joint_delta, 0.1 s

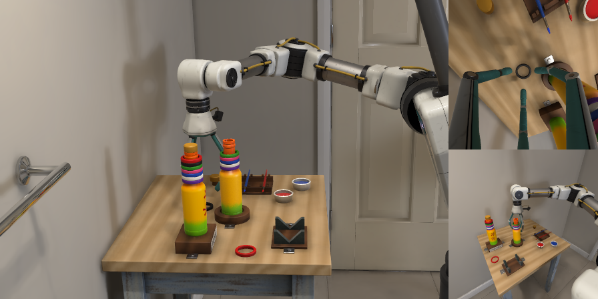R joints 121 29 -93 99 102 -91 -53, 672 -61 59, 0 0 -100, -55 83 0, 59, tips 0 -36 199, 31 18 199, -31 18 199. Torso joints 138. Camera 337 1419 636, 17 -94 -30, -98 -17 -5

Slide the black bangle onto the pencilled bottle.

R487500495505487508491501t500501500i501500500m499500500
